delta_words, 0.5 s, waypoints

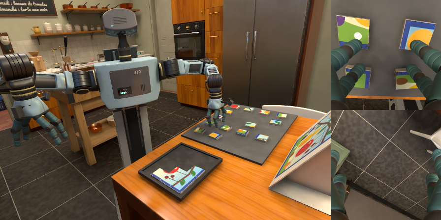R -407 265 526, 0 100 1, 100 0 -7, 112, tips 19 -66 131, 19 66 131, -19 66 131, -19 -66 131. L 234 453 931, 5 100 -6, -66 -2 -75, 59, tips 19 38 131, 19 -37 131, -19 -37 131, -19 37 131. Base. Camera 526, -3 36 93, 100 9 0

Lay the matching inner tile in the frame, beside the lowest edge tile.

R right 0 tipaway 0i500500500m500500500r500500500 L right 101 down 1 away 144 tipaway 1 ccw 37 tipleft 3 open 1t500500500i500500500m500500500r500500500 B500500500
